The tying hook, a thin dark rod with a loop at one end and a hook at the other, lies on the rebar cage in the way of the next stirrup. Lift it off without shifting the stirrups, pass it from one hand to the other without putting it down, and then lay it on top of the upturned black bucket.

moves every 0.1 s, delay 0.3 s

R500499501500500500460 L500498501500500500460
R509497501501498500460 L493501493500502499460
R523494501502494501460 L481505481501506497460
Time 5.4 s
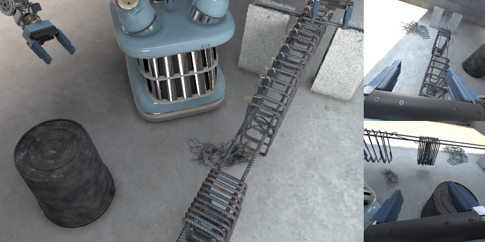C552 R401680456567547443452468418094e404591517 L626668483470541414405497532094e588593560

R537491501503491501460 L470509469502509495460
R544489501504489501470 L465510464502511494462
R547489502505489501500 L463511462502511494500
R549489502505488501500 L463512461502511494500
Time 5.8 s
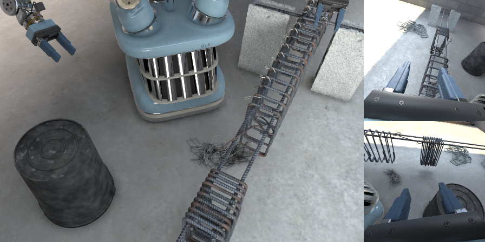C552 R409678456570549448458470414045e407589519 L620670476466544417407500538044e589593558

R549490503505488501500 L463513462502511493500
R548491503505488501500 L463512462502512493500
R547491502505488501500 L463512462502512494500
R547491503505488501500 L464513462502511494500
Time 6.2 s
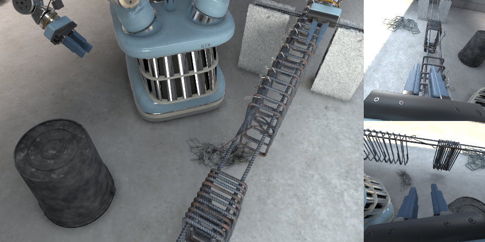C552 R428675457577553463472476407030e414585523 L605676461458549424415506552020e591595552

R548492503505487501500 L464515462502511493500
R547493504505487501500 L464515463502511493500
R548494503505487501500 L464515463502512493500
R548495504505488501500 L465516463501512493500
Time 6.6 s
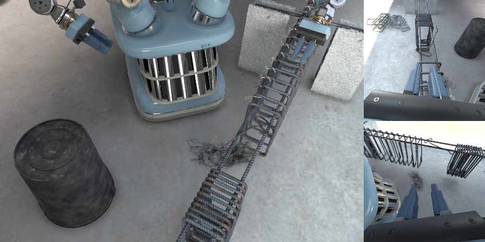C552 R446672458580556480488482402030e417584525 L591682446451555433425511565020e594599541

R548497504505487501500 L466518463501512493500
R547499504506487501500 L466520464502512494500
R546502505506487501500 L466522465502511493500
R546505506506487501500 L466524466502512493500
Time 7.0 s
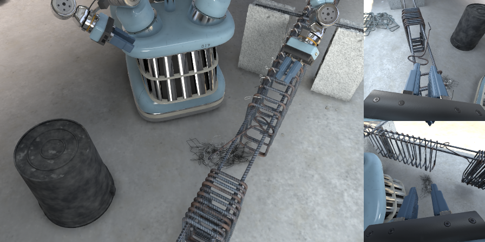C552 R465671459581559498506489401030e417585521 L577689431445562443438516577020e594605527

R541511507505487501500 L470526470502511493500
R533516506504489500500 L476527476502510494500
R522514506503492500500 L484521484501507496500
L492510493
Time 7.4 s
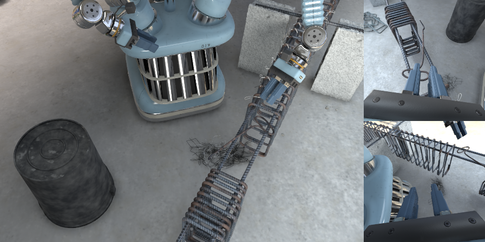C552 R483673461578560517524497403030e415588509 L565699417443568454452518586020e590613510

hold
hold
hold
hold
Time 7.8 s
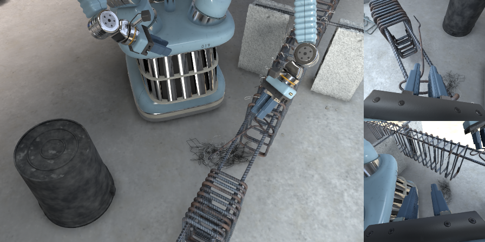C552 R488677462577559525531500405030e414591502 L560705413443571459459518589020e587618504

hold
L500497500
R500498501
L500497501
hold
R500498500
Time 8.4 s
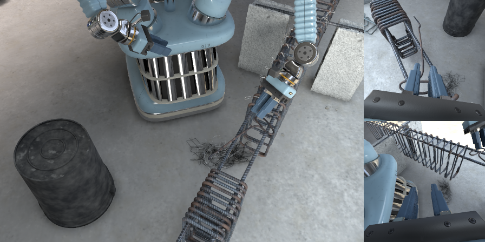C552 R488677462577559525530500405030e414591502 L560704413443571459458519589020e587618504

hold
L500500499500500501500
L498506496502499506500
L496514492504499511500
L493522490504499511500
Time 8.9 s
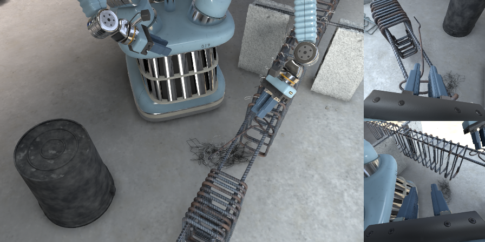C552 R488677462577559525530500405030e414591502 L560704413443571459458518589020e587618504

L491524490502499507500
L490520492501499503500
L493514495
L496506498
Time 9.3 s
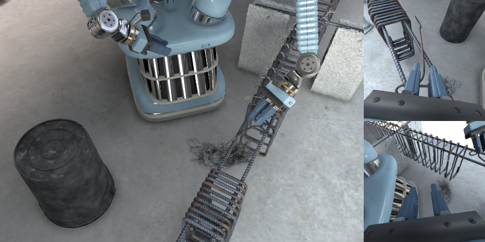C552 R488677462577559524530500405030e414591502 L558712410435565461456509589020e589628498

hold
hold
L500499500499500500480
hold
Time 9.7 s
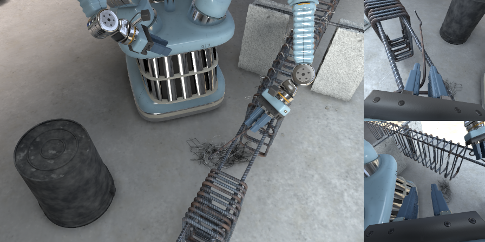C552 R488677462577559525530500405030e414591502 L556716408434564461455508589020e589631496

L500499501500500500500
L500498501
hold
hold
L502483502
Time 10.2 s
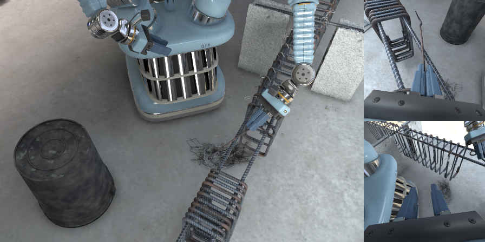C552 R488677462577559525530500405030e414591502 L556716408434564461455508589005e589631496

L503468504
L501454510
L495452517500502500500
L485459527500504500500
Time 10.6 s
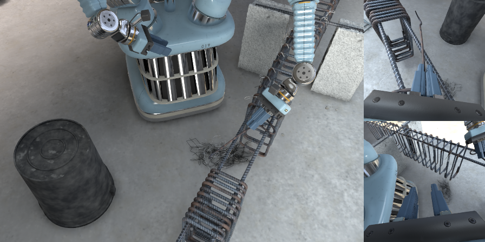C552 R488677462577559525530500405030e414591502 L557711409435564460455508589005e589627498

L474472535500506500500
L466483541500507501500
L463489543500508501500
L462493544500508501500
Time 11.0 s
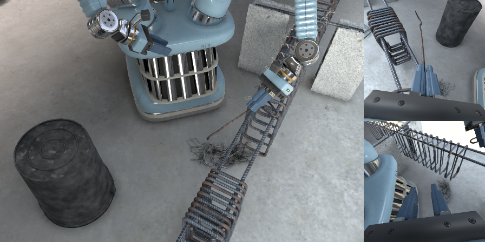C552 R488677462577559525530500405030e414591502 L552696418433565463458509590005e587614507

L462494543500508500500
L462494544500508500500
L462493544500508500500
L463493543500508501500
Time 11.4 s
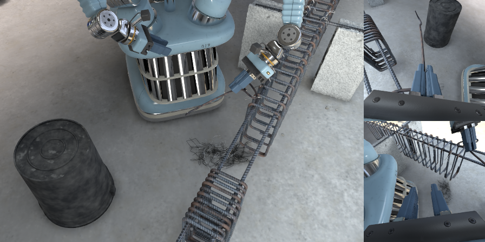C552 R488677462577559525531500405030e414591502 L538693434430564470467509594005e585606515

L463493543500508501500
L463493543500508500500
L464494543500507500500
L467494539500507500500
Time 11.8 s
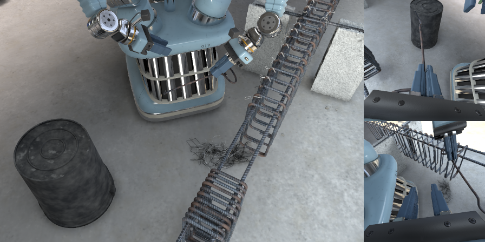C552 R488677462577559525530500405030e414591502 L523691451427564477477509597005e583600522

L472494534500506501500
L483496521
hold
hold
